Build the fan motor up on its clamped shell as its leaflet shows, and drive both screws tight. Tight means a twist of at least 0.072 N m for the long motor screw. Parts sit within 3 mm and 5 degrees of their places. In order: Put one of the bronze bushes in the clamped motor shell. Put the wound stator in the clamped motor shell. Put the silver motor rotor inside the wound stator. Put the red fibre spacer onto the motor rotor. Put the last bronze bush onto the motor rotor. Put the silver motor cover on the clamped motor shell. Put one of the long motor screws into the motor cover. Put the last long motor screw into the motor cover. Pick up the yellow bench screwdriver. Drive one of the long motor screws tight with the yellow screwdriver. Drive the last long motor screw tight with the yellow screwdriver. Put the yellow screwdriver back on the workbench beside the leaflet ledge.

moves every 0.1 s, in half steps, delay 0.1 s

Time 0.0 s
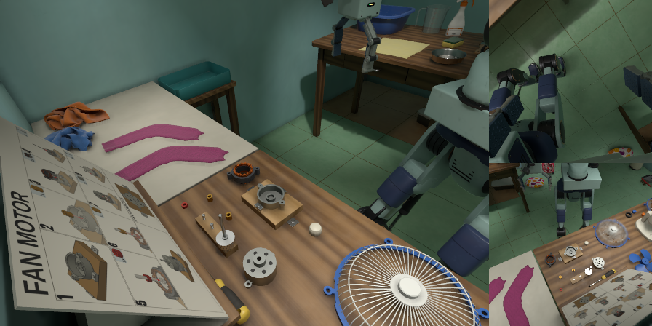C538 R565575447501600500472500596138e619455398

hold
B500499501
B501496503
B502492507
B504487510
B505483513
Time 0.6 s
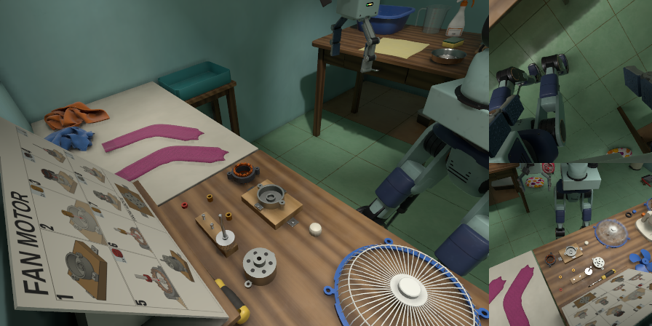C538 R564575448500600501471500596138e618455400

B506480516
B507477519
B508473522
B508470524
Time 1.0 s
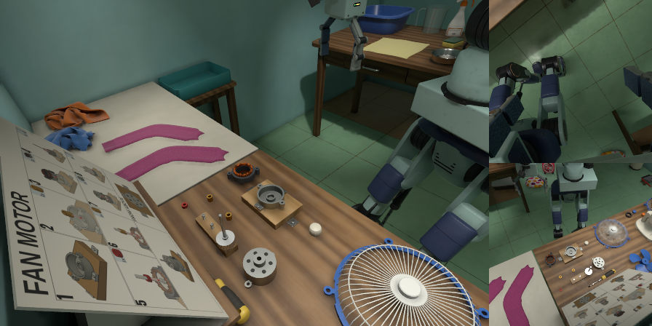C538 R557575452500600501467500594138e613455406

B509468526
B510466528
B511465529
B511463530
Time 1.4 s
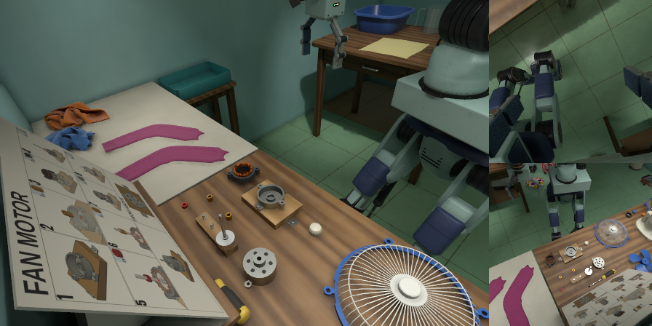C538 R545575457501600501459500591138e605455416

B511463530
B511463531
B511463531
B511463531
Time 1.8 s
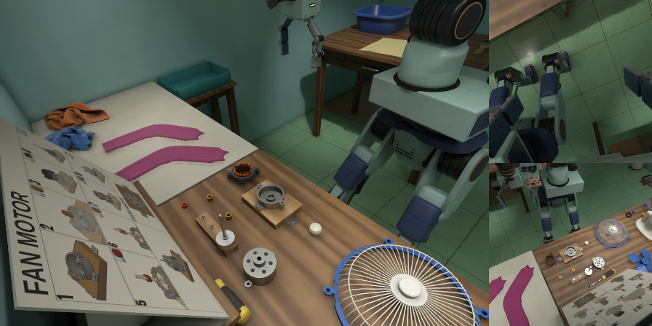C538 R530575462500600501451500587138e593455427

B511464529
B510466527
B509468526
B508471524
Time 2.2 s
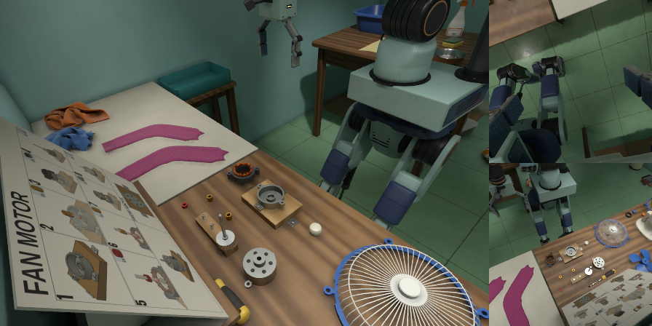C538 R515575466501600501443500582138e581455437

B508473522
B507477519
B506480517
B505483514
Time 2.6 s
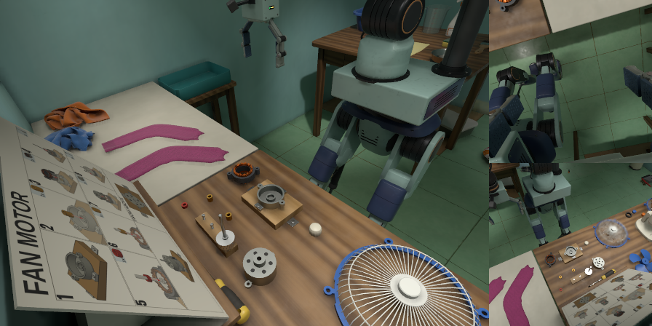C538 R504575468501600501438500578138e572455443

B503487510
B502491507
hold
hold
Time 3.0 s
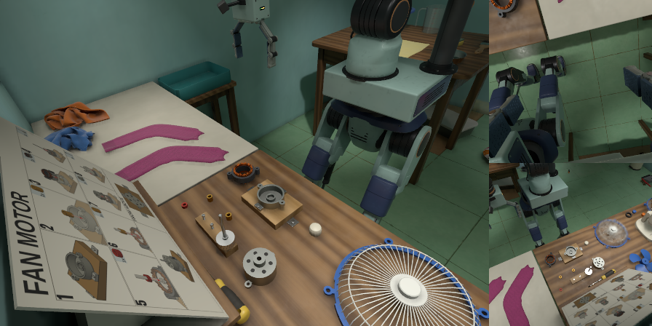C538 R498575469500600501435500576138e567455446

hold
hold
hold
R488516477500500500492
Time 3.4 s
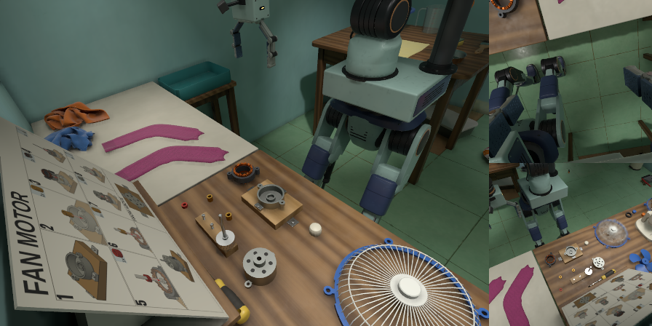C538 R498575469500600501435500576138e567455446

R475536451500500500480
R462550428
R458556419500500500480
R457560414
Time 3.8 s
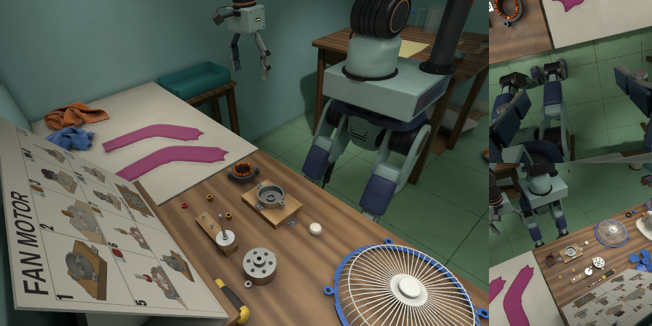C538 R494582460501600501435500576118e559457440

R455560413499500502482
R453560412
R455560413499500502481
R455560413
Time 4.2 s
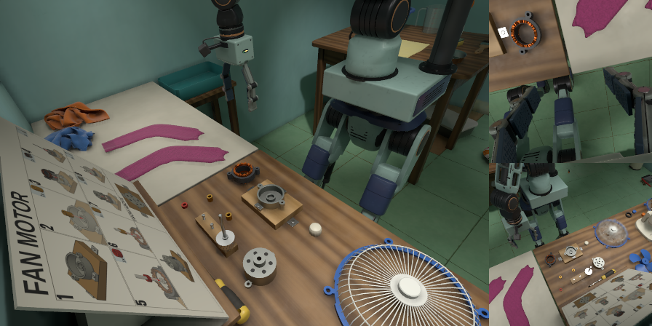C538 R484595441501600501435500576094e545464426

R455560413496498502481
R455560413
R453558412498500503482e458554444
R454560410e460558441
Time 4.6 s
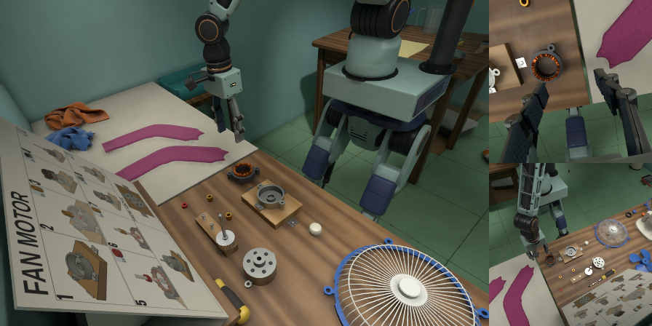C538 R475609422501600501435500576070e534474414

R455560413499500502482e462560446
R454560414e465564453
R456558415499500502487e470564455
R464546429e477554464
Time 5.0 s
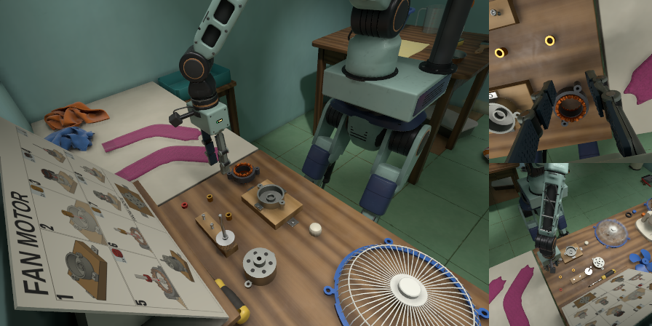C538 R466623403501600501435500576046e525488402

R472534448e484540475
R484516472e493520489
Re498504499
R498498499
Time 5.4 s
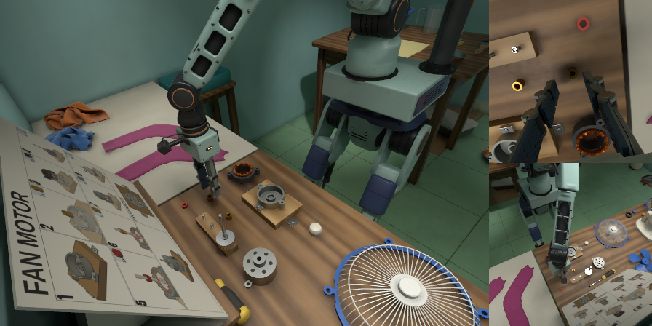C538 R461631391501600501435500576040e522497395

hold
R497502501
R494514503497500501500
R491526504
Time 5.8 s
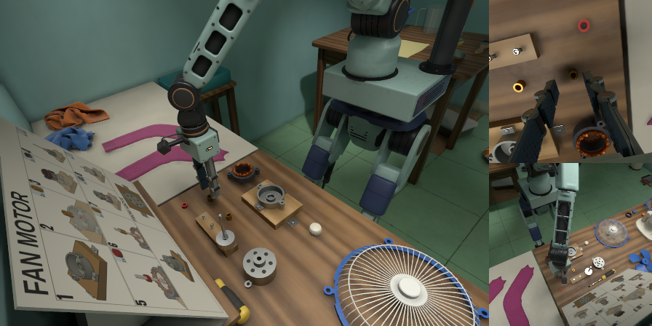C538 R460630391500600501435500576040e522497395

R492530502
R497526501
R499516502
hold
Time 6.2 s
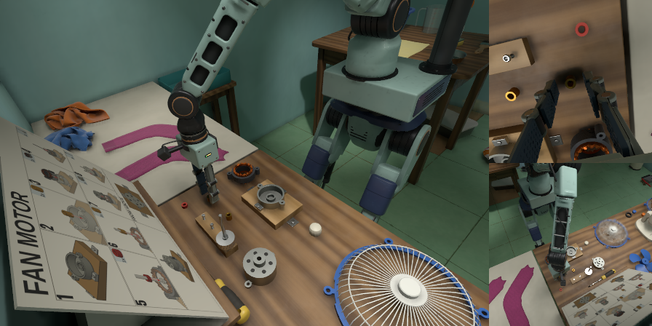C538 R459636391500600500435501576040e518501396

hold
R500500500500500500468
R500500500
hold
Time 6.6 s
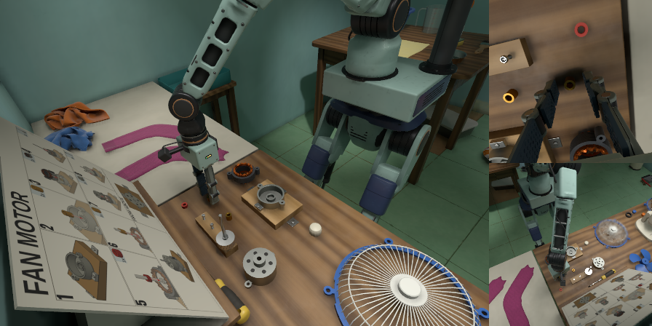C538 R459637392500600499435501576039e518501396

hold
hold
hold
hold
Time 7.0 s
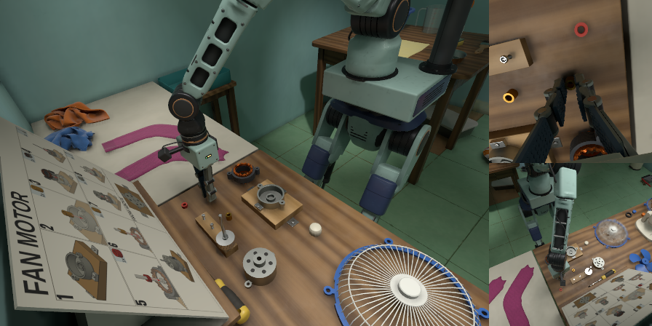C538 R459637392500600499435501576015e518501396

hold
R510472499
R524446495
R557444489
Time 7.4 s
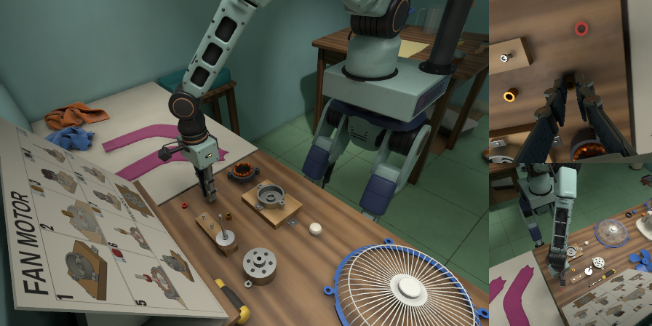C538 R459635391500600499435501576015e519499396

R589460481e567442487
R604472478
R610480477
R610490477
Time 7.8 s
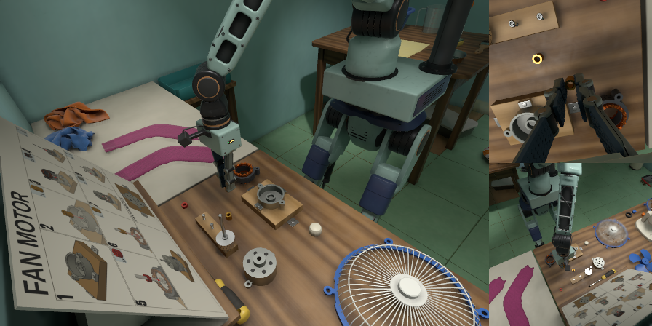C538 R477625388499600499435500576015e533486396

R607496478
R589498481
R565500486501500498500
R533500494
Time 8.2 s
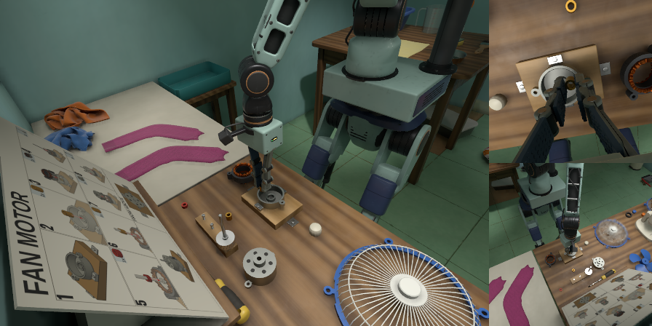C538 R499623384499600499435500576015e545478395

hold
R500500500
hold
R498502499
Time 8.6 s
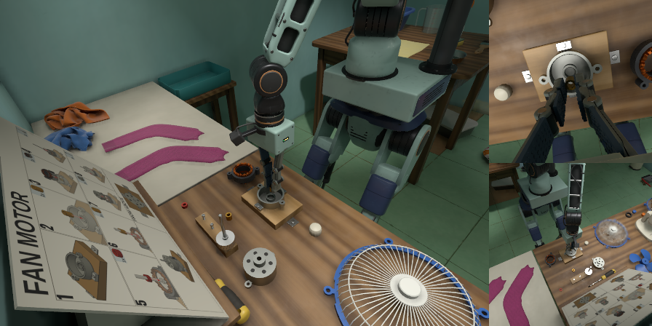C538 R503623383500600500435500576015e548477395

R493512496
R490524494
R493524496
R497520498
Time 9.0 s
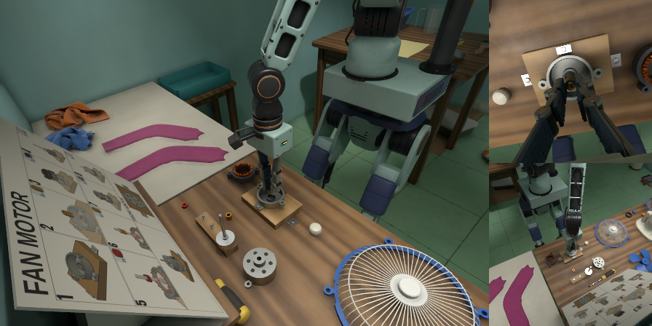C538 R502626383500600500435500576015e545480394

R498516499
R500516500
R500510500
hold
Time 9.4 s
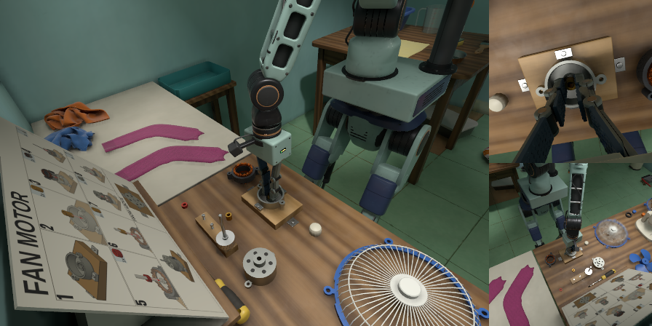C538 R502630382500600500435500576015e543482392

hold
R500500500500500500514
R500500500500500500508
hold
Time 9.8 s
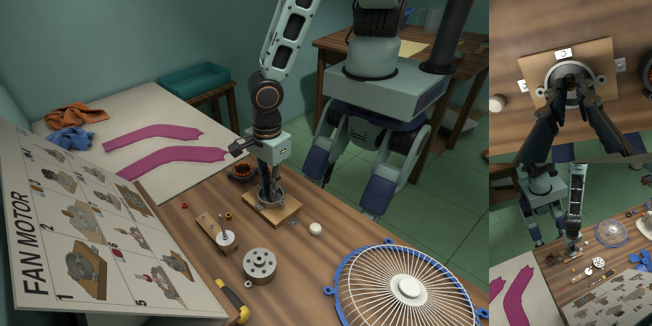C538 R502630382500600500435500576018e542482392

R499496502
R497476505
R493458512500504500523
R481462533500518500500e514480515
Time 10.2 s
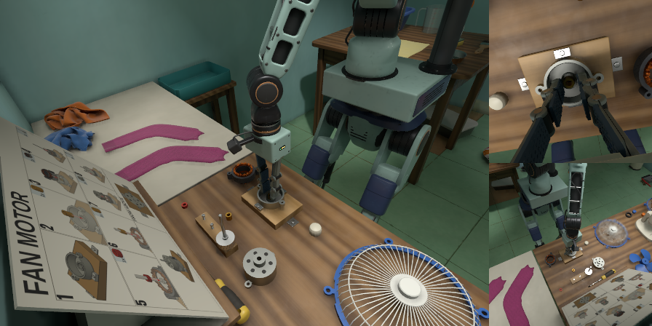C538 R501627383500600500436500576023e543481393

R468478557501536498540
R459492573501546498540
R454502582500548500540
R453508584500550500539
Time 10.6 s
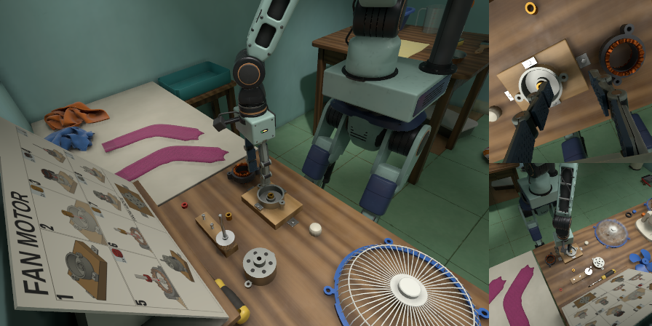C538 R494622396500600500458500591064e543478397

R455508580500548500500
R465510563502536501500
R475510544502522501500
R487506523500510500500
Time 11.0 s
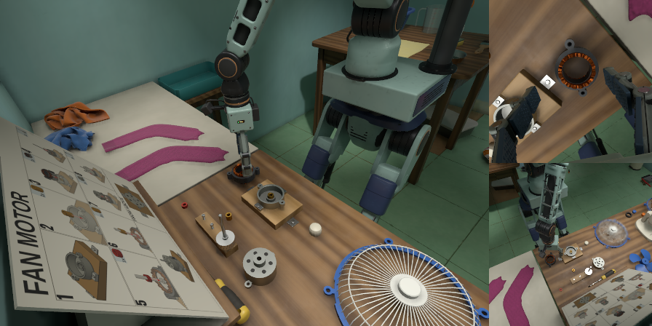C538 R485625411500600500488500599096e534481402

hold
hold
R501500498502500501500
hold
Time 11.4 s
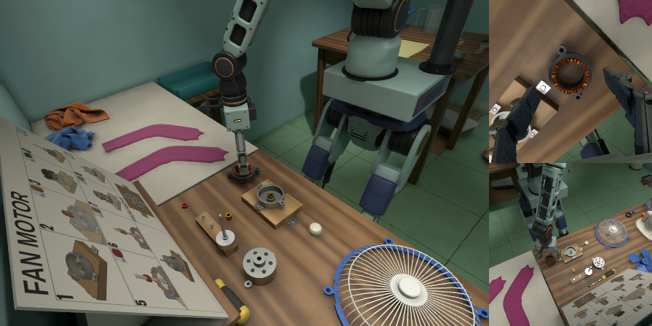C538 R484625413500600500491500600096e532481403

hold
R498516499
R498532499
R497536501e478524494
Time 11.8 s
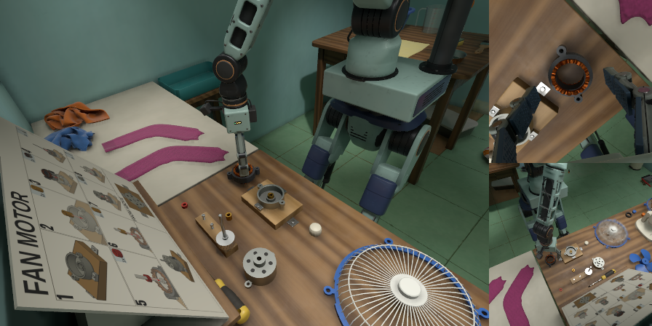C538 R484627413500600500491500600096e531482402

R499532502e480520495
R500530500e479518500
R500528500e481516501
R500516500
